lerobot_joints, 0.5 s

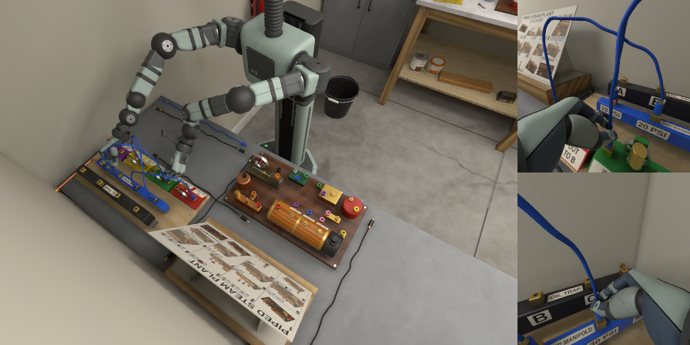R joints 108 14 24 57 3 4 33, 777 -180 133, 46 60 -65, 80 -60 0, 0, tips 13 32 105, 13 48 106, 6 37 62, -8 34 55. L joints 101 -14 52 65 64 34 73, 658 -29 92, 68 -39 -62, -49 -87 1, 0, tips 13 -31 105, 14 -46 106, 6 -37 62, -9 -33 56. Torso joints 736. Base. Camera 778 634 994, -35 -38 -86, -68 73 -5
{"right_j1.pos": 107.6, "right_j2.pos": 14.2, "right_j3.pos": 23.5, "right_j4.pos": 56.7, "right_j5.pos": 2.6, "right_j6.pos": 4.0, "right_j7.pos": 33.0, "right_grip.pos": 0, "right_thumb_x.pos": 13.2, "right_thumb_y.pos": 32.2, "right_thumb_z.pos": 105.4, "right_index_x.pos": 13.4, "right_index_y.pos": 48.1, "right_index_z.pos": 106.3, "right_middle_x.pos": 5.6, "right_middle_y.pos": 36.8, "right_middle_z.pos": 62.0, "right_ring_x.pos": -8.4, "right_ring_y.pos": 33.6, "right_ring_z.pos": 55.3, "left_j1.pos": 101.3, "left_j2.pos": -13.8, "left_j3.pos": 52.2, "left_j4.pos": 65.3, "left_j5.pos": 64.0, "left_j6.pos": 33.5, "left_j7.pos": 73.2, "left_grip.pos": 0, "left_thumb_x.pos": 12.8, "left_thumb_y.pos": -31.0, "left_thumb_z.pos": 104.9, "left_index_x.pos": 13.8, "left_index_y.pos": -46.4, "left_index_z.pos": 106.1, "left_middle_x.pos": 5.5, "left_middle_y.pos": -36.7, "left_middle_z.pos": 62.2, "left_ring_x.pos": -8.7, "left_ring_y.pos": -33.3, "left_ring_z.pos": 55.7, "t1.pos": 736.5, "forward.pos": 0.0, "left.pos": 0.0, "turn_left.pos": 0.0}

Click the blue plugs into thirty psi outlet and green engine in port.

{"right_j1.pos": 103.5, "right_j2.pos": 13.4, "right_j3.pos": 23.5, "right_j4.pos": 52.6, "right_j5.pos": 1.4, "right_j6.pos": 3.5, "right_j7.pos": 32.9, "right_grip.pos": 0, "right_thumb_x.pos": 14.6, "right_thumb_y.pos": 55.1, "right_thumb_z.pos": 95.9, "right_index_x.pos": 17.4, "right_index_y.pos": 26.6, "right_index_z.pos": 96.6, "right_middle_x.pos": 5.6, "right_middle_y.pos": 36.9, "right_middle_z.pos": 58.2, "right_ring_x.pos": -8.4, "right_ring_y.pos": 33.6, "right_ring_z.pos": 52.0, "left_j1.pos": 98.8, "left_j2.pos": -15.0, "left_j3.pos": 50.5, "left_j4.pos": 61.1, "left_j5.pos": 61.4, "left_j6.pos": 32.9, "left_j7.pos": 70.9, "left_grip.pos": 0, "left_thumb_x.pos": 14.8, "left_thumb_y.pos": -51.7, "left_thumb_z.pos": 96.7, "left_index_x.pos": 18.0, "left_index_y.pos": -26.1, "left_index_z.pos": 96.9, "left_middle_x.pos": 5.5, "left_middle_y.pos": -36.8, "left_middle_z.pos": 57.5, "left_ring_x.pos": -8.7, "left_ring_y.pos": -33.7, "left_ring_z.pos": 51.6, "t1.pos": 735.9, "forward.pos": 0.0, "left.pos": 0.0, "turn_left.pos": 0.0}
